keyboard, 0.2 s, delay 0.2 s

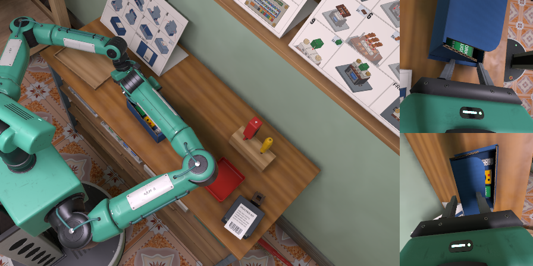R -10 1256 747, 32 90 28, -69 43 -58, 47. L -97 1364 838, 33 86 -38, -76 0 -65, 55. Base. Camera 1446, 12 89 43, 99 -13 0

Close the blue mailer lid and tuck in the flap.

R> a2 f22 s2 i1 x6
